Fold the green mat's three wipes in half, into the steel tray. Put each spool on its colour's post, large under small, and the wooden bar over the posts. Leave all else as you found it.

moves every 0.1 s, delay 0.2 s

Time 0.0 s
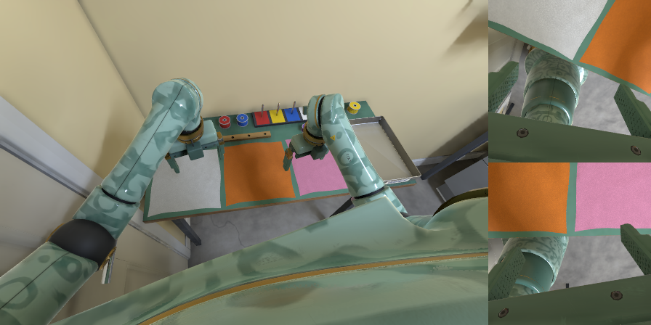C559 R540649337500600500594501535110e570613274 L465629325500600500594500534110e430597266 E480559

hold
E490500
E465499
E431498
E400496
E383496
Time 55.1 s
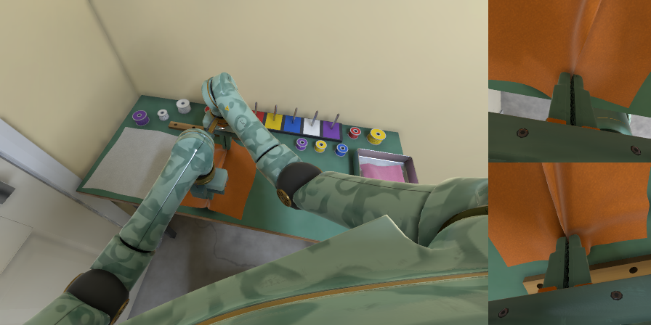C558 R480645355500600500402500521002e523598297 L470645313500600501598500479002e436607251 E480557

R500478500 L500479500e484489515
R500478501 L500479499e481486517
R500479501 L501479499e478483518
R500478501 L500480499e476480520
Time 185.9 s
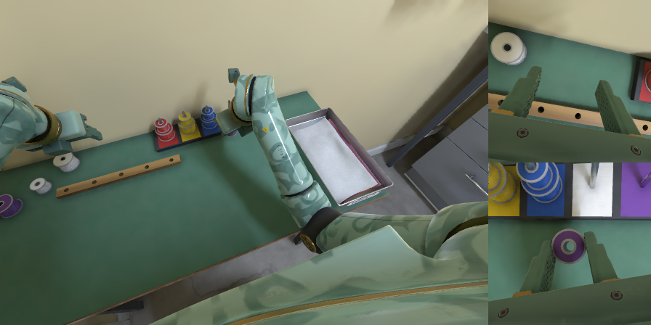C558 R486617353472587541583500556034e536610283 L397608332483587547594500534063e384585242 E480557

R517480516500502500500e510491521
R518481516500502500500e511491520
R519482516500502500500e511491519
R519485516500502500500e510492516
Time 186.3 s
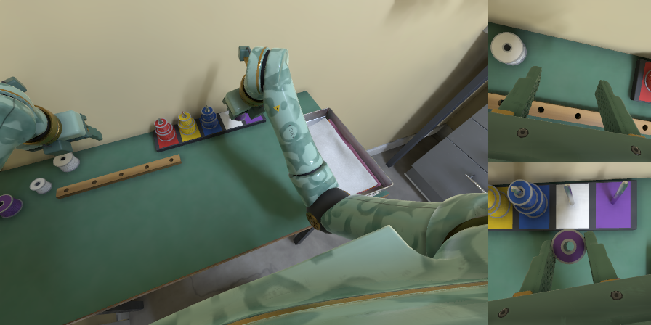C558 R492609360473587542584500554034e540606292 L397608332483587547594500534063e384585242 E480557

R521489517500503500500e510493513
R522493518e510494510
R523495518501502500500e509495508
R523497517501503500500e508496507
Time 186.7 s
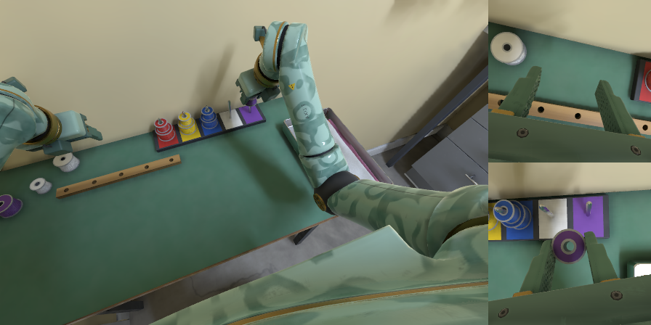C558 R501603367475587543586500551034e544603298 L397608332483587547594500534063e384585242 E480557

R521498515
R518498513500502500500
R514498510
R509498507
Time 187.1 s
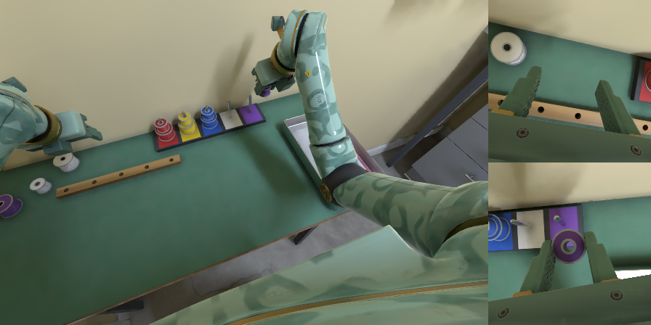C558 R509603373476586544587500549034e546602300 L397608332483587547594500534063e384585242 E480557

R505499504
hold
hold
hold
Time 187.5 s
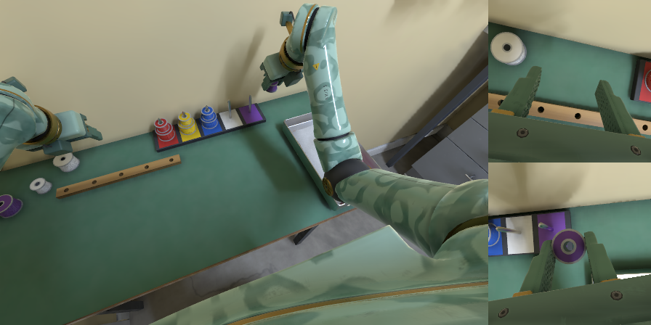C558 R513602377476587544588500548034e547601301 L397608332483587547594500534063e384585242 E480557

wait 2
B500493500
B500480500
B500466500
L504498501500500501500 B500455500
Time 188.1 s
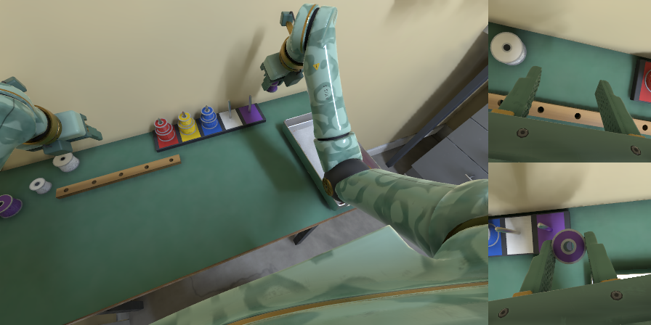C557 R513602377477587544588499547034e550601302 L397608332483587547594499534063e387585243 E480557

B500449500
B500447500
B500450500
B500459500
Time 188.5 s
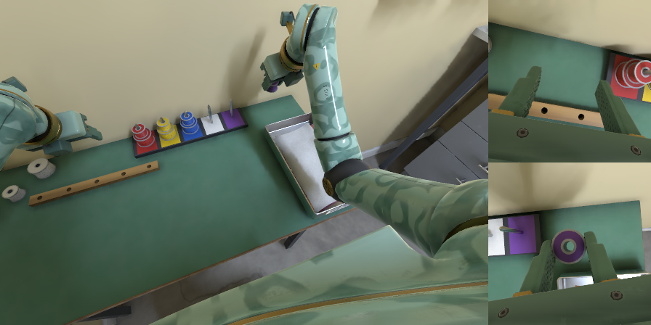C558 R513602377476587544588500548034e547601301 L397608332483586547594500534063e384585242 E480557

B500469500
B500484500
hold
hold
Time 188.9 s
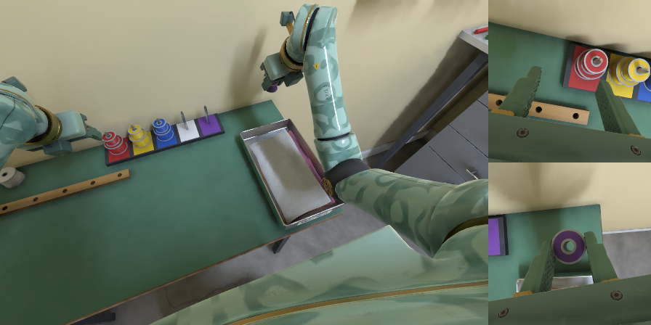C558 R513602377476587544588500548034e547601301 L397608332482586547594500534063e383585242 E480557

hold
hold
hold
hold
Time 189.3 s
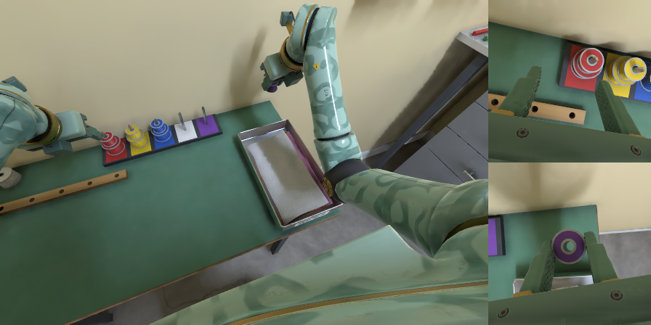C558 R513602377476587544588500548034e547601301 L397608332483586547594500534063e384585242 E480557

L496500497500499500500
L492499494
L486499491500498500500
L481500488500497500500
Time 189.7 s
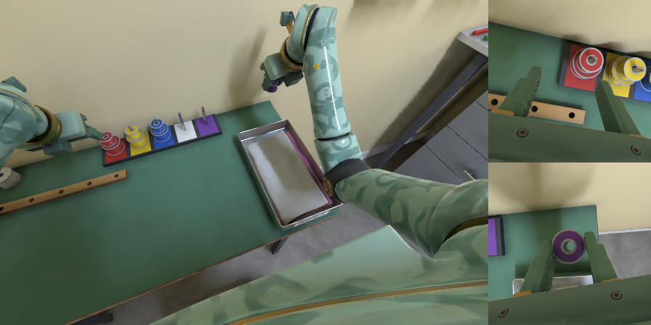C558 R513602377476587544588500548034e547601301 L396608332482586547594500535063e383585241 E480557

L476501485500496500500
L472500483500496500500
L468500481500495500500
L467500480500495500500
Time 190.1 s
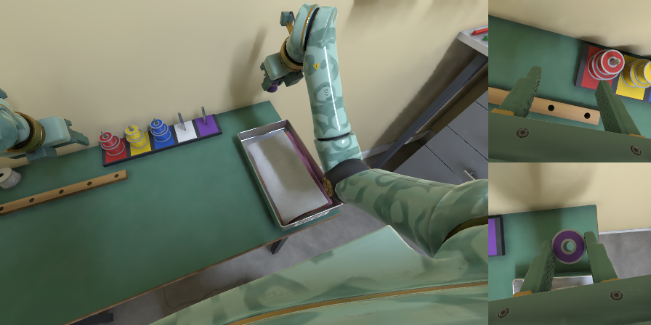C558 R513602377476587544588500548034e547601301 L387608326480586546592500539063e379584234 E480557

L466501479500494500500
L466500479500494500500
L466500479500495500500
L466500479500495500500
